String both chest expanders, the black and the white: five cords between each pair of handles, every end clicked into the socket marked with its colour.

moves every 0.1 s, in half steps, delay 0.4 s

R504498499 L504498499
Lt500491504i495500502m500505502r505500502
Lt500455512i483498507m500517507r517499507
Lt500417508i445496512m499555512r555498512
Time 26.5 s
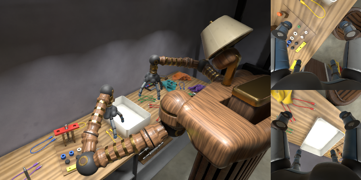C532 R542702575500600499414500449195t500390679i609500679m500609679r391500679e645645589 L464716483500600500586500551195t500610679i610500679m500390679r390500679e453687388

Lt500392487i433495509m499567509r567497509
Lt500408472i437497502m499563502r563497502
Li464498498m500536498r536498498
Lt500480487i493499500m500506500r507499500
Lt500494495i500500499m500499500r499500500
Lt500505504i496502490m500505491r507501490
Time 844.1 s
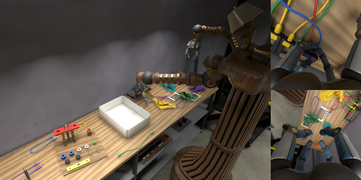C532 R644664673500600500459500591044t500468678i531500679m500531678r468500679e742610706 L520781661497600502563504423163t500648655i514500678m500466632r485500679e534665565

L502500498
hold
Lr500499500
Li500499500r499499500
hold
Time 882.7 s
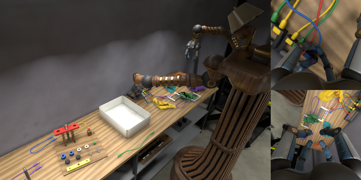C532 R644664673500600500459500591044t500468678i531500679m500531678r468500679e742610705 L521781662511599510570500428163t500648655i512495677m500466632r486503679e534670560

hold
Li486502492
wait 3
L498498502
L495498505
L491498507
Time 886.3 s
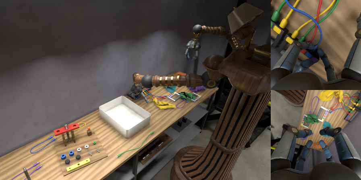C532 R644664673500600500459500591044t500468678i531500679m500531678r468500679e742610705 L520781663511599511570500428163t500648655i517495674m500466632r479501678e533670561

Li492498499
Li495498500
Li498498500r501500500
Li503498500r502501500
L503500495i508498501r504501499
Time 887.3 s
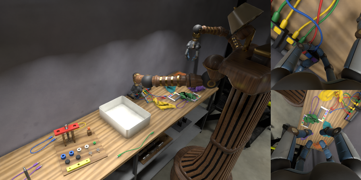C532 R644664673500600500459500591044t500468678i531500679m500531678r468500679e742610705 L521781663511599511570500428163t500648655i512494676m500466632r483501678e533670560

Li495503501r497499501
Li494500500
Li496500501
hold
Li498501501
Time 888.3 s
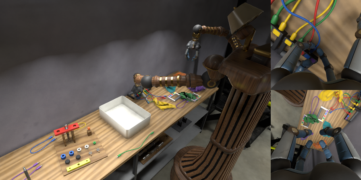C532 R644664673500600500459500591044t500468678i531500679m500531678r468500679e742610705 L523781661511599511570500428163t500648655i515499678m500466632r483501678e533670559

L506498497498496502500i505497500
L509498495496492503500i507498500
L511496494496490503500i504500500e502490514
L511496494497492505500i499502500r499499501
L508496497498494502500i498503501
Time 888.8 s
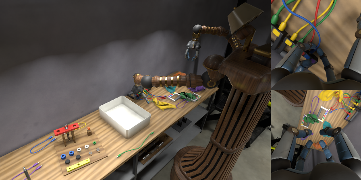C532 R644664673500600500459500591044t500468678i531500679m500531678r468500679e742610705 L523781661510599511570500429163t500648655i513498678m500466632r483501678e533670559

hold
L502498498500500500500i498502501
Li499501500
Li493501499r507500499
Li490500497r508500499
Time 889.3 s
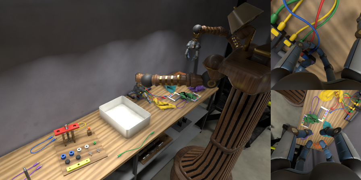C532 R644664673500600500459500591044t500468678i531500679m500531678r468500679e742610705 L524781660507599509575500434163t500648655i516499679m500466632r482500679e532667559

Li491500497r509500498
Lr508500497
hold
Lr507500497
hold
hold
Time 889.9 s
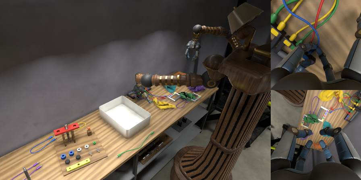C532 R644664673500600500459500591044t500468678i531500679m500531678r468500679e742610705 L524781660507599509575500434163t500648655i509500678m500466632r487500679e532667559

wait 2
L498500502
L495500507
L495500507
L495500507
hold
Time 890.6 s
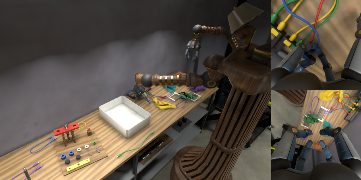C532 R644664673500600500459500591044t500468678i531500679m500531678r468500679e742610705 L524781660507599509575500434163t500648655i510500679m500466632r489500679e532667559

Lr507498496
Lr511496493
Lr509497494
Li490499493r512498492
Li483499490r516498490
L500496500i484498490r516498490
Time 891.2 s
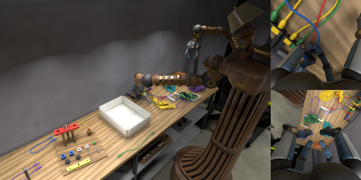C532 R644664673500600500459500591044t500468678i531500679m500531678r468500679e742610705 L523782661508599508575500434163t500648655i510501679m500466632r490502679e533668561

Li484498490r516497489
Li484497489r516496489
Li484495489
Li484494489
hold
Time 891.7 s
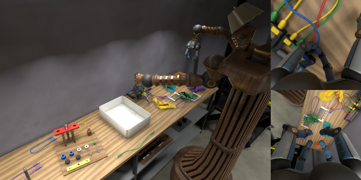C532 R644664673500600500459500591044t500468678i531500679m500531678r468500679e742610705 L523782662508599508575500434163t500648655i509502678m500466632r490502678e533668561

hold
hold
L493498505i483495489
L489498510
L488496512
L486498512
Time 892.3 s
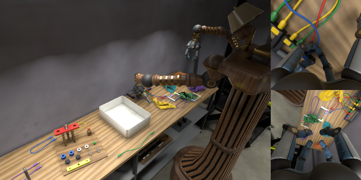C532 R644664673500600500459500591044t500468678i531500679m500531678r468500679e742610705 L523782661508599508575500434163t500648655i509500678m500466632r491500677e533668561

hold
Li484489490r515491490
hold
Li483490489r516491490
L491496507
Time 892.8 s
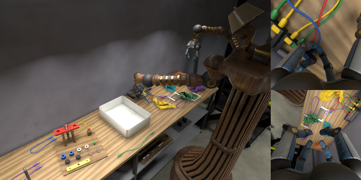C532 R644664673500600500459500591044t500468678i531500679m500531678r468500679e742610705 L522782663508599508575499434163t500648655i509506677m500466632r490506677e534669563

L487496510
L484496513
L482498515
L482498515
L484496513
hold
L485498510
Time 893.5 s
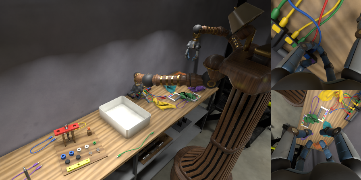C532 R644664673500600500459500591044t500468678i531500679m500531678r468500679e742610706 L521782663508599508575499434163t500648655i509506677m500466632r490509677e535670564

hold
L487496508
L494496501
L501496494
L508496489e493490493
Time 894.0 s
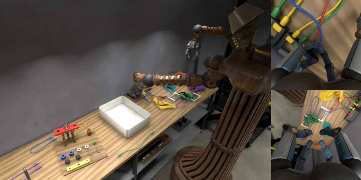C532 R644664673500600500459500591044t500468678i531500679m500531678r468500679e742610706 L521782664509599507575498434163t500648655i509509677m500466632r489513677e535670566

L510496488e495492491
L507496493i483495489r517492489
Lr518496488
L500496498i482500488
Lr519497488
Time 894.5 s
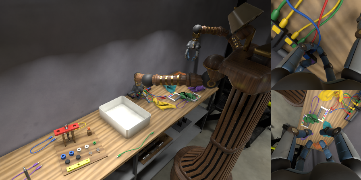C532 R644664674500600500459500591044t500468678i531500679m500531678r468500679e742610706 L522782663508599508575500434163t500648655i508500677m500466632r489504678e534669563

Li507500501r494500500
Li508500501r492500501
Lr492500501
Li510499502r492500500
Li503501502r498499500
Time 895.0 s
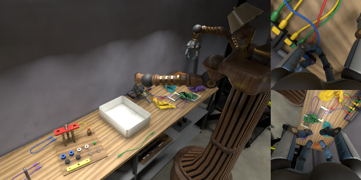C532 R644664673500600500459500591044t500468678i531500679m500531678r468500679e742610706 L523781662508599508575500434163t500648655i508498677m500466632r490502677e533668561

Li501501502
Li495502500r502499501
Li494502500
Li498501500
Li501500500
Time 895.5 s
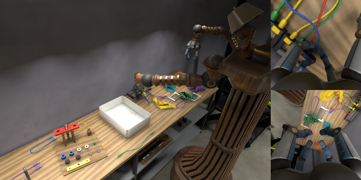C532 R644664673500600500459500591044t500468678i531500679m500531678r468500679e742610705 L523781662507599509575500434163t500648655i517498678m500466632r481501678e533668561

Li503499500
hold
Li501500500
Lr500499500
L506498497
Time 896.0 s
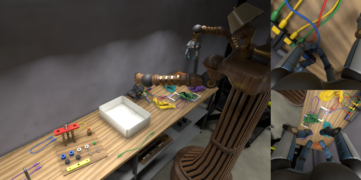C532 R644664673500600500459500591044t500468678i531500679m500531678r468500679e742610705 L523781662507599509575500434163t500648655i514500679m500466632r482501678e533668561

L507498495
L507496493
L507496493
hold
hold
hold
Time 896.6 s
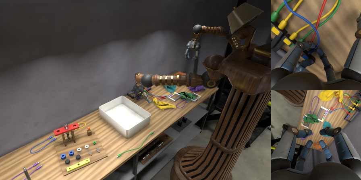C532 R644664673500600500459500591044t500468678i531500679m500531678r468500679e742610705 L523781661507599509575500434163t500648655i515500678m500466632r482500678e533668561

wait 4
L500498500500504500500
L498498502500508500500
L498498502500508500500
L500498502500508500500
hold
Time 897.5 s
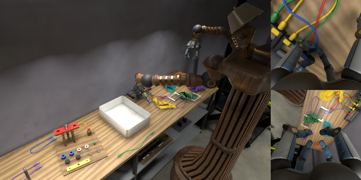C532 R644664673500600500459500591044t500468678i531500679m500531678r468500679e742610705 L524781661507599509575500434163t500648655i515500678m500466632r482500678e533668560

L500496500
hold
hold
Li490500497r508500499
hold
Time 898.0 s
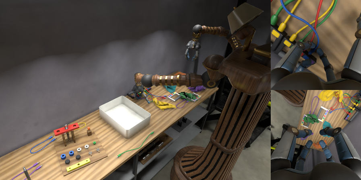C532 R644664673500600500459500591044t500468678i531500679m500531678r468500679e742610705 L523781662508599508571500429163t500648655i515500678m500466632r482500678e533668561

Lr509500498
Li494500498r508500497
Li491501496r512500495
Li487501493r512500494
Li485501491r514500493
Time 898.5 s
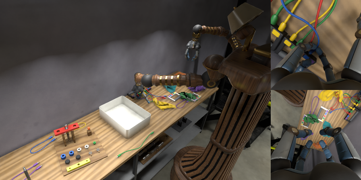C532 R644664673500600500459500591044t500468678i531500679m500531678r468500679e742610705 L523781662508599508571500429163t500648655i509500677m500466632r487500679e533668561

Li484501489r516500490
Lr517499490
Li484500489
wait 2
L500500502
L497500507
L495500509500502502500
L493500507
L495500505i495495497r510495494
